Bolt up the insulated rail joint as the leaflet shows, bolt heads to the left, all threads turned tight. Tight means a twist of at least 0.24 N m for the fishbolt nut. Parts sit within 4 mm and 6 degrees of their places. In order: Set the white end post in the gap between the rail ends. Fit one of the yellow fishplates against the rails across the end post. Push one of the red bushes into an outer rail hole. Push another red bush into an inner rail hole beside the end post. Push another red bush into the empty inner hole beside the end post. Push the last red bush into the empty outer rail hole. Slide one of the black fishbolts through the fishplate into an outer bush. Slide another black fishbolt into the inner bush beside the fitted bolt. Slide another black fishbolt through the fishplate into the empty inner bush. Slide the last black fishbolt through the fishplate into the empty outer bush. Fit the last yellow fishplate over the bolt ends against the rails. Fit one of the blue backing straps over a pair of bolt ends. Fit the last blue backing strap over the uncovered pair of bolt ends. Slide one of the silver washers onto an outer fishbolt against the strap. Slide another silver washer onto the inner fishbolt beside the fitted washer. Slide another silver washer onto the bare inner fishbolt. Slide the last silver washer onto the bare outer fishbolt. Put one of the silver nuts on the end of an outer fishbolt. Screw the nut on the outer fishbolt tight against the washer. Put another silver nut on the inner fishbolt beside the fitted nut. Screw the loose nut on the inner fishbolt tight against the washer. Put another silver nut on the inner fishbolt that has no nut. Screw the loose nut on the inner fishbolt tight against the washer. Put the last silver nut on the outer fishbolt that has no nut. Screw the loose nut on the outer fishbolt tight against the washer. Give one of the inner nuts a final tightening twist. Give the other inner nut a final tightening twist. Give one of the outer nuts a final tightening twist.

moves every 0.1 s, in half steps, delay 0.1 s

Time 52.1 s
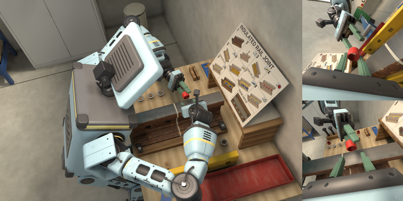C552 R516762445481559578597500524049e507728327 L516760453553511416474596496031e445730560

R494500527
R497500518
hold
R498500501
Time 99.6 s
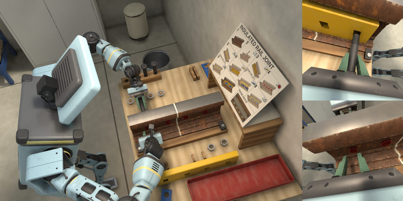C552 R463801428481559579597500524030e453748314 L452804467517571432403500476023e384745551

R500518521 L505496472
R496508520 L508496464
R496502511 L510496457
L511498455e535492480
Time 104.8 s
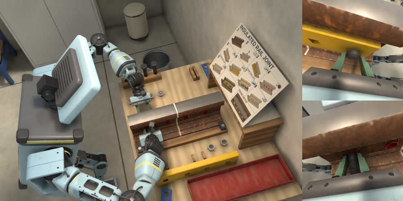C552 R463806434481559578597500524030e455750319 L456804452514571431403497477042e397743544

L498498494490498525500
L498498494493500514500
L499500496499500498500
L499502496502500490500
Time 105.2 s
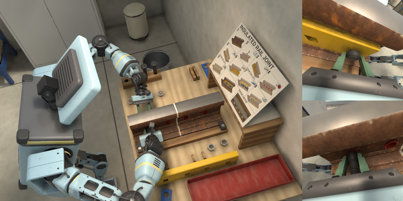C552 R463805433481559578597500524030e455750319 L456804451507570429404485477041e398745542

L500502497504500486500
L500502500504500483500
L500502500504500483500
L500502500504500483500
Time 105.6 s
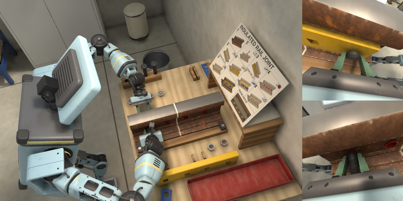C552 R463805433481559579597500524030e455750319 L457804451515570430403497476041e397744544

L500502500505500482500
L500502500507502481500
L500500500506502479500
L502498499506500479500
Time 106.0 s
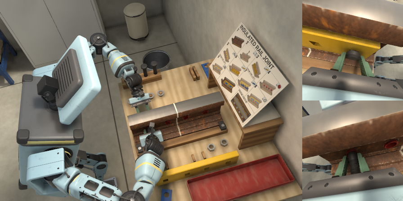C552 R463806433481559578597500524030e455750319 L457804451523570432403509476042e396743544

L500498497505500482500
Le500482500
L498496494500502500500
L499496493495502510500
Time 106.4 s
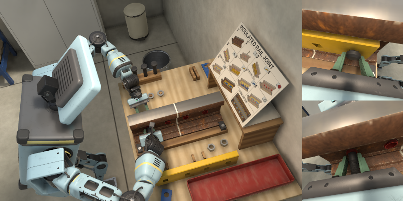C552 R463805434481559578597500524030e455750319 L457804451528570434404516476041e396740544

L498496491495502515500
L499496493495500518500
L499498493495500518500
hold
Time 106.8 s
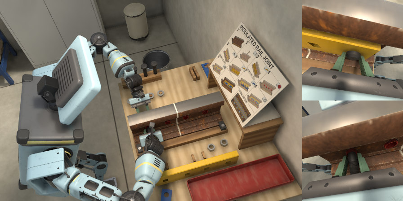C552 R463806434481559578597500524030e455750319 L457804450519571432403504476042e397742543

L499496493497500505500
L499496493497500505500
hold
L500498500500500500500
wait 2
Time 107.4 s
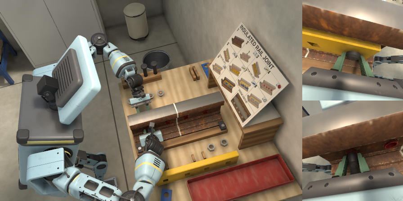C552 R463805433481559578597500524030e455750319 L457804450518571432403503476041e398742543

hold
R500500500500500500510 L500500497500500500513
hold
hold
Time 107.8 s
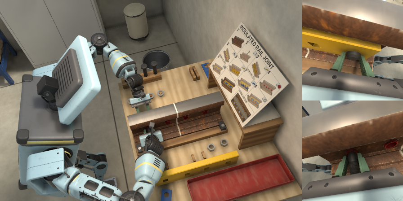C552 R463805433481559578597500524036e455750319 L457804450519571432403503476051e398742543

hold
R502498499 L500500500
R503480492 L495486515498498504500
R508458485500500500497 L490470538502498506500
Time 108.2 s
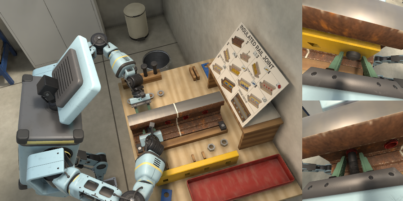C552 R463805433481559578597500524040e455750319 L457804450518571432403502476054e398742543

R535454485 L486472560518500508500
R570466492500500500494 L484488575536502511496
R595482496 L485498580549500513500e498436494
R602492501 L486500581552500513500
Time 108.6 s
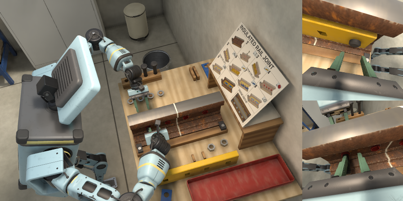C552 R474797431481559578597500524031e455748317 L454800464513583446403500476050e393736546

R584504508 L486500581552500513500
R558518518 L483502581553500515496
R533514516 L485496583554500514500
L486496581554500514500e517454474
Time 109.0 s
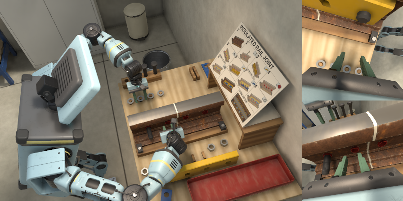C552 R490798433480559578597500524031e458752326 L450799482504598482403500476046e394725544

L485494580552500513500e519456470
R499500498e502494499 L483492581552500513497e519472476
L485490583553502515500e520488480
L485492583554500514500e519500486
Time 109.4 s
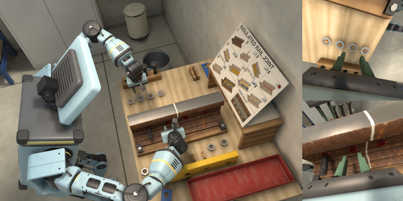C552 R490798433481559579597500524031e458753328 L447798500495598520403500476043e397717539

L485492583554500514500e521502484
L486488581552500513497
L483496581549500513500
L483506581545500511500
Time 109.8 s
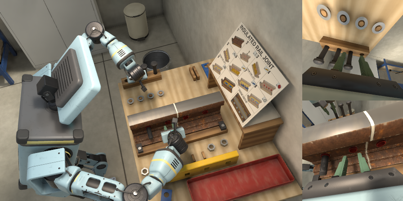C552 R490798433481559579597500524031e458752328 L444795518486582555403500476040e401717535

L488508556528500508500
L496504522
L500500503503502500500
R500500500
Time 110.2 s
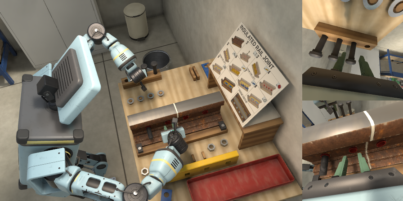C552 R490798433481559579597500524031e458752328 L442796527483571568403500476040e403718534

L500502500
L496518522
L490538549e476536534
L488544556e475542535
